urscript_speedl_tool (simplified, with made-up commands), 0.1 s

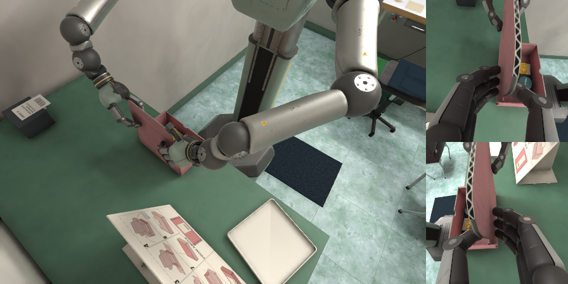R -216 630 476, 57 68 -47, -64 1 -77, 6, tips 0 -23 144, 23 2 146, 0 1 146, -23 1 147. L -99 631 380, -57 68 46, 64 1 77, 8, tips 0 24 144, 23 -3 145, 0 -2 146, -23 -2 146. Base. Camera 1577, 6 84 54, 100 -7 0

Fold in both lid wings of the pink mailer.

right: speedl(in_tool([-0.017, -0.028, -0.019, 0.00, 0.00, 0.00]), a=5)
right: rq_move(235)
right: set_thumb([0.000, -0.023, 0.000])
right: set_index([0.000, 0.023, 0.000])
right: set_middle([0.000, 0.025, 0.001])
right: set_ring([0.000, 0.016, 0.002])
left: speedl(in_tool([-0.011, 0.023, -0.020, 0.00, -0.04, -0.01]), a=5)
left: rq_move(233)
left: set_thumb([0.000, 0.023, -0.001])
left: set_index([0.000, -0.035, -0.006])
left: set_middle([0.000, -0.022, 0.003])
left: set_ring([0.000, -0.022, 0.003])
set_base([0.000, 0.000, 0.00])
